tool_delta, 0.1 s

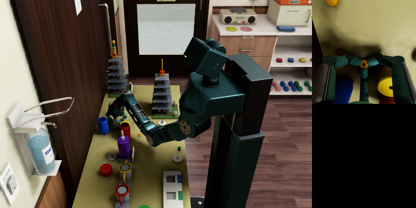R -254 1086 1350, -13 99 8, 85 15 -51, 17, tips 0 -17 135, 15 8 136, -15 9 136. Base. Camera 1808, -1 57 82, 100 1 0

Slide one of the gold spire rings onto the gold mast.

R504499471500500500485t500505497i492495494m508495494
